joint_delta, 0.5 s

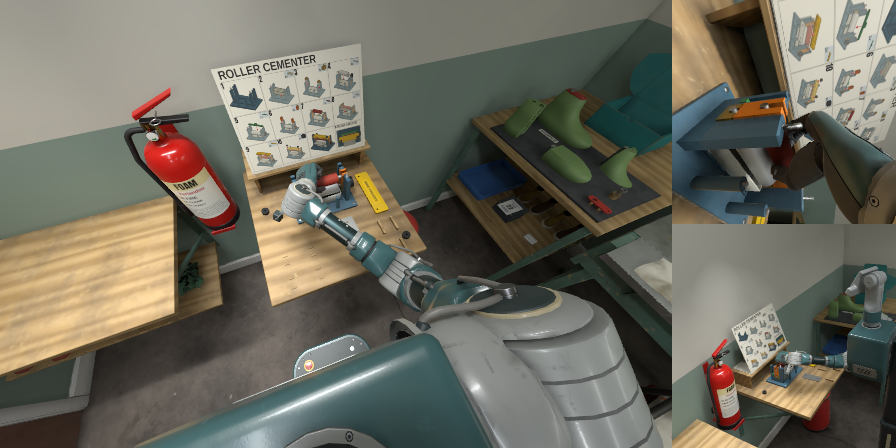R joints 24 12 -37 90 -32 -73 21, 623 -136 100, 26 -62 -74, 97 15 21, 29, tips 15 23 124, 23 67 126, 6 68 125, -10 43 56, -22 42 51. Torso joints 805. Base. Head -19 59. Camera 118 -24 690, 48 -16 -86, -32 -95 0

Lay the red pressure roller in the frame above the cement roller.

R500501500501501500499511t500494500i500509500m500508500r500499500l501500500 B500500500
